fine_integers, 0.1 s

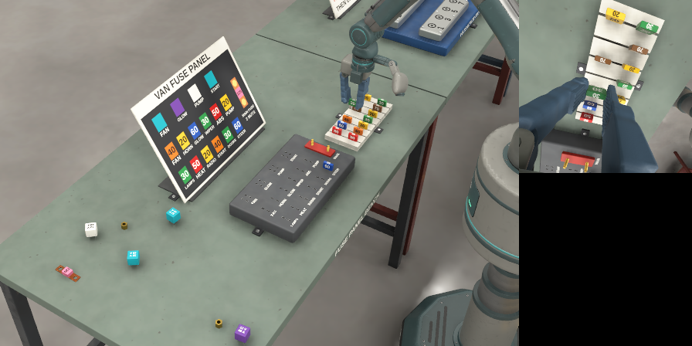R 525 -248 82, 0 -1 -100, -95 30 -1, 27. Base. Camera 385 1492 1346, 18 -72 -67, -97 -25 0
52508,-24811,8184,18590,-25321,131,2745,0,0,0

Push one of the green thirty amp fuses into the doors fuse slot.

53065,-19664,11361,18603,-25317,36,0,0,-1,-1
